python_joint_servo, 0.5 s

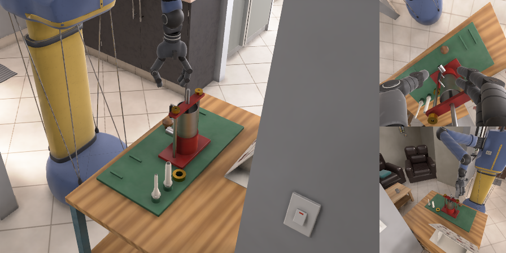R joints 109 33 -117 106 -70 11 110, 749 -163 1147, 0 -1 -100, 62 79 -1, 64, tips 0 -44 177, 15 42 178, -15 42 178. Torso joints 894. Base. Camera 1561 -1261 2030, -42 65 -63, 82 58 5
arm.servo_j([1.907, 0.567, -2.047, 1.853, -1.227, 0.187, 1.915])
arm.gripper.move(0.064)
arm.move_thumb(0.000, -0.044, 0.177)
arm.move_index(0.015, 0.042, 0.178)
arm.move_middle(-0.015, 0.042, 0.178)
torso.move(0.894)
base.move(0.000, 0.000, 0.000)

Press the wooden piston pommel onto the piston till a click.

arm.servo_j([1.736, 0.515, -2.104, 1.841, -1.106, 0.024, 1.979])
arm.move_index(0.015, 0.043, 0.178)
arm.move_middle(-0.015, 0.043, 0.178)
torso.move(0.892)
